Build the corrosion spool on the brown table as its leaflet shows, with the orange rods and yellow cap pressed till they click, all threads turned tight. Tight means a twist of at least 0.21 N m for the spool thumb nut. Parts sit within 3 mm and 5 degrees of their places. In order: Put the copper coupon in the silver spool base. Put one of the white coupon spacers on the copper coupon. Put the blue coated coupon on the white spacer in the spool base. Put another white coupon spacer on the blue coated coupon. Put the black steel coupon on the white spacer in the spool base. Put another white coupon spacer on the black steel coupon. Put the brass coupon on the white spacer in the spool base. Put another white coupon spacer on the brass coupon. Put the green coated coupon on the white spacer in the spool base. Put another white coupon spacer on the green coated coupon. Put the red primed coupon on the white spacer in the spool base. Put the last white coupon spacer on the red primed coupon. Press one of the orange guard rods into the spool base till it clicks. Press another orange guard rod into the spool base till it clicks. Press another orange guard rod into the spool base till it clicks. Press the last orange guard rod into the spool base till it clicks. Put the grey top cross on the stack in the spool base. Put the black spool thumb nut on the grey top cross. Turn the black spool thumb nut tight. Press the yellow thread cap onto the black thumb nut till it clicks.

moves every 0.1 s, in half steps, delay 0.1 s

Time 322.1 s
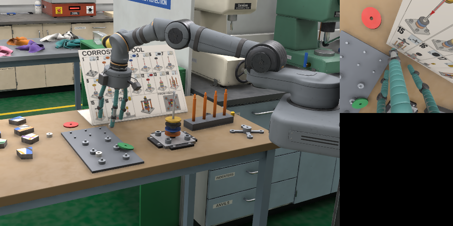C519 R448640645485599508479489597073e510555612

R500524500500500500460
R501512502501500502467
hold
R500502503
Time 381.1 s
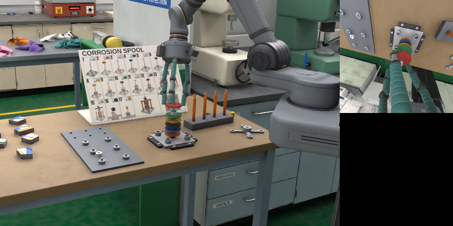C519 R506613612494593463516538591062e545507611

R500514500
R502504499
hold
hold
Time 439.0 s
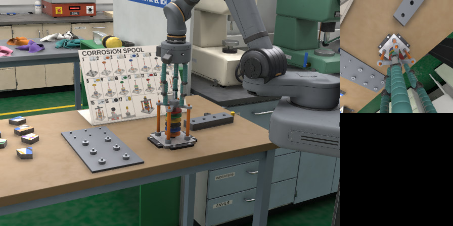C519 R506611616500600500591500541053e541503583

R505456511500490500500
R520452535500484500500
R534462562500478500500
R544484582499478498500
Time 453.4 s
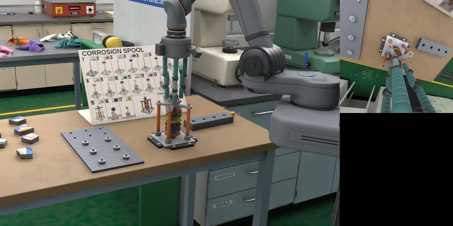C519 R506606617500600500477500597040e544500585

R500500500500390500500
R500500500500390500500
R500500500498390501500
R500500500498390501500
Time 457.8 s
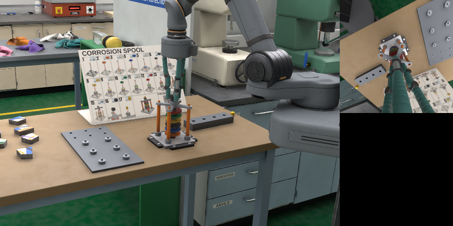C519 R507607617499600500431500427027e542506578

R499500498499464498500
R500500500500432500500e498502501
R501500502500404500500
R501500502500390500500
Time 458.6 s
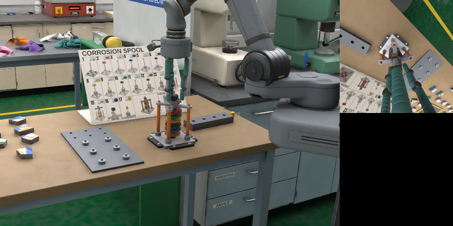C519 R506607617500600500543500410040e542504579

R500500500500388500500
R501500502498390501500
R501500502498390501500
R500500500498388501500
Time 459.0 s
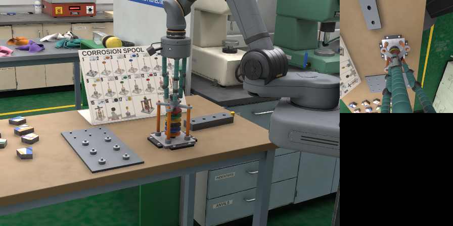C519 R506607617500600500596500470040e542503581

R500500500498388501500
R500500500500388503500
R500500500500388503500
R500500500500390500500
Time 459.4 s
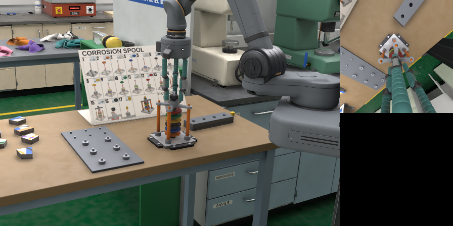C519 R506607617500600500580500560040e543502583

R500500500500390500500
R500500500498388501500e501498504
R503500500498388501500
R502500499500390500500
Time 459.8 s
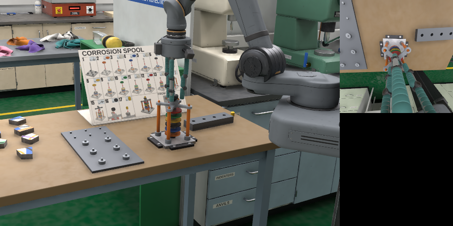C519 R506607617500600500510500599040e544501584

R500500500500390500500
R498500501498388501500
R500502500498388501500
R501502502500390503500
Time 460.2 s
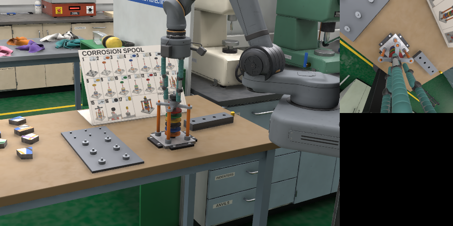C519 R506607616500600500434500575040e545500587

R500500500500388503500
R500498500500388500500
R500500500500394500500
R500500500500416500500
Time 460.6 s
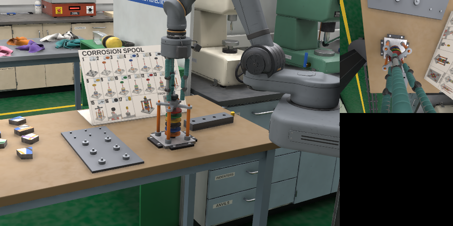C519 R506607617500600500401500512040e546500588

R500500500498442501500
R500500500498470501500
hold
hold
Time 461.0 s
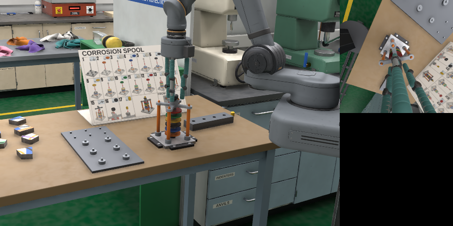C519 R506607617500600500403500475040e547499590

R500500500500516500481
R501500502500536500500
R500500500502566499500
R500500500502590499500
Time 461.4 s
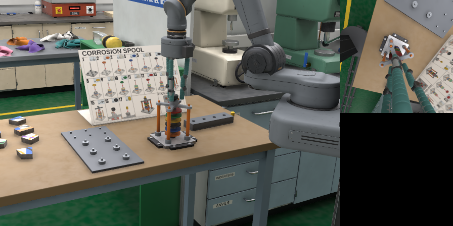C519 R507607616500600500400500502029e546500589

R498500501502602499500
R500500503500604500500
R500500503500604500500
R500500503500604500500
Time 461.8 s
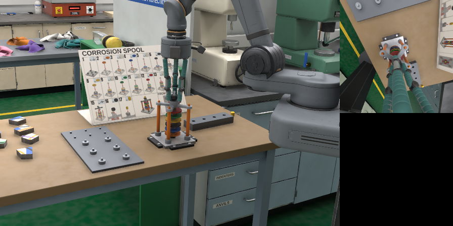C519 R506607616500600500429500571027e545500587

R500500503499604498500e492506486
R500500503499602498500
R501500504502604499500
R502500503502604499500
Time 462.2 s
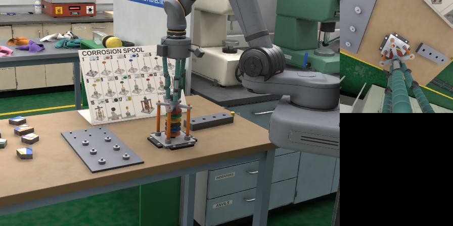C519 R506607616499600499499501600027e544501585

R502500503500604497500
R502500503500604497500
R502500503500604497500
R502500503500604497500
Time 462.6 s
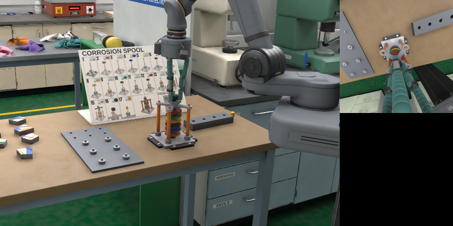C519 R506607616499600500561501579027e543501583

R502500503500604497500
R504500502500604497500
R504500502499604498500
R503500500499602498500
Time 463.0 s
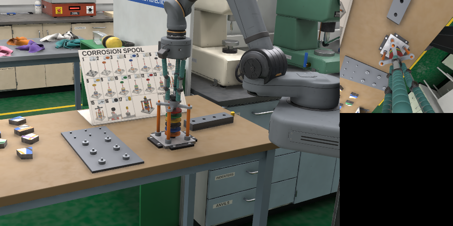C519 R506607616499600500599501514027e543502582

R503500500499604498500
R503500500499604498500
R503500500498604497500
R503500500498604497500
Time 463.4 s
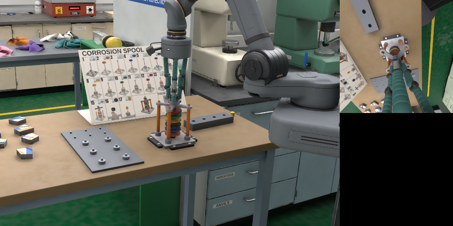C519 R506607617499600501581501441027e542503580

R503500500499604498500
R502500499500604500500
R502500499499604498500
R502500499499604498500
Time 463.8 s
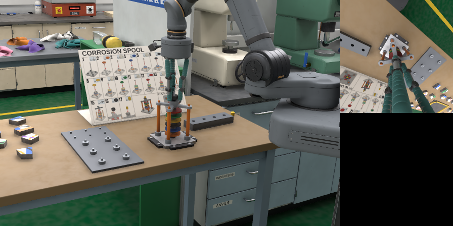C519 R506607617499600500516500401027e542504579

R500500500500604497500
R500500500500600497500
R500500500499580498500
R500500500499556498500
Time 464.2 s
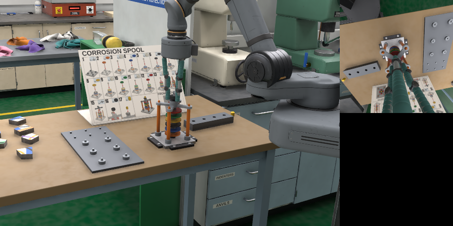C519 R507607617499600500441500420027e542506578

R500500500499528498500
hold
R500500500499502498500
hold
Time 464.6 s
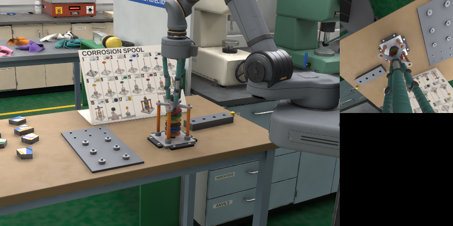C519 R507607617499600501431500428027e542506578

hold
R500500500499484498513
R500500500499464498500
R500500500499434498500
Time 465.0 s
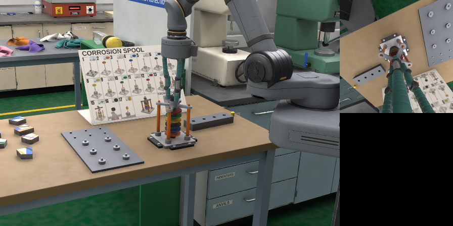C519 R507607617500600500437500423029e542506578

R500500500500408500500
R500500500498396501500
R500500500498394501500
R500500500500396500500
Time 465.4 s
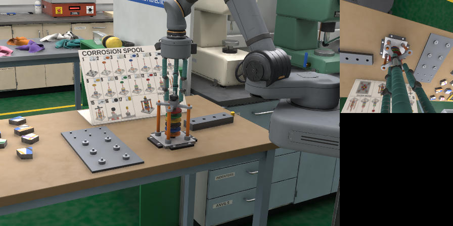C519 R506607617500600500508500400040e542505580

R500500500501396502500e500498500
R500500500500394503500
R500500500498394501500
R500500500500394500500
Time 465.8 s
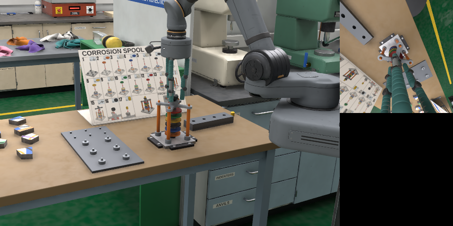C519 R506607617500600500576500435040e542504580

R500502500500396500500
R500500500498396501500
R502500499498394501500
R501500502498394501500
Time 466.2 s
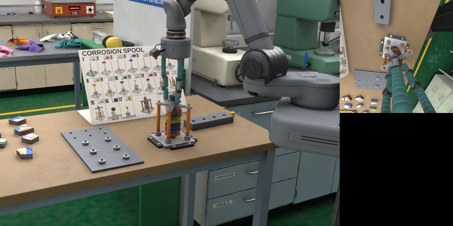C519 R506607617500600500600500498040e542503581

R500500500498396501500
R500500500500396503500
R500500500501394502500
R502500499500394500500
